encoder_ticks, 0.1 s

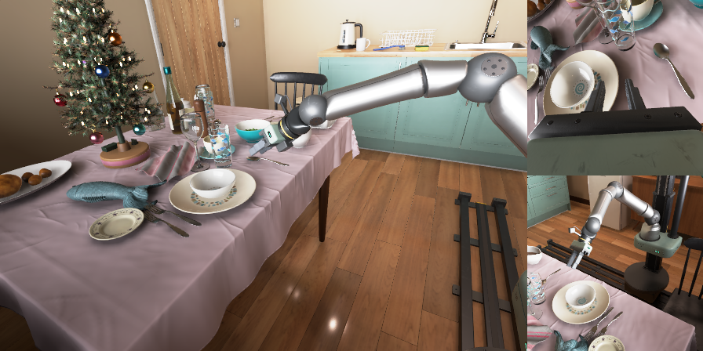R joints 37 49 56 78 -75 28 -119, 814 -55 108, 79 1 -61, -18 -95 -24, 33. Torso joints 282. Base. Camera 376 623 455, 47 -75 -47, -86 -50 -7
2472,2602,2686,2934,1199,2367,697,33,282,0,0,2048

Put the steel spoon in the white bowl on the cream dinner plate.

2561,2612,2735,2968,1217,2343,559,33,282,0,0,2048
